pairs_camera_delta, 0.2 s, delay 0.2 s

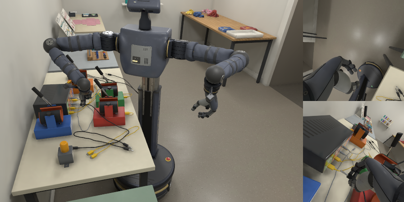R -442 19 1471, -13 86 50, -17 -51 84, 10, tips 15 34 124, 23 60 125, 6 60 125, -10 43 55, -22 42 51. L 212 49 1048, -58 42 70, -76 -58 -28, 28, tips 15 -25 125, 24 -68 126, 6 -68 126, -10 -40 66, -22 -39 59. Base. Camera 1711, 4 -85 -52

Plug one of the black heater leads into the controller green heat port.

R: position x=+5 y=-12 z=+23 rotation rx=+0.4 ry=+0.3 rz=+0.5 grip=-10 thumb thumb_x=+2 thumb_y=+23 thumb_z=-9 index index_x=-2 index_y=-12 index_z=-5 middle middle_x=-1 middle_y=-9 middle_z=-4 ring ring_x=+0 ring_y=+0 ring_z=+0 little little_x=+0 little_y=+0 little_z=+0 | L: position x=+0 y=+0 z=+0 rotation rx=-0.1 ry=+0.0 rz=-0.1 grip=-1 thumb thumb_x=+0 thumb_y=+0 thumb_z=+0 index index_x=+0 index_y=+0 index_z=+0 middle middle_x=+0 middle_y=+0 middle_z=+0 ring ring_x=+0 ring_y=+0 ring_z=-1 little little_x=+0 little_y=+0 little_z=-1 | base forward=+0 left=+0 turn_left=+0.0
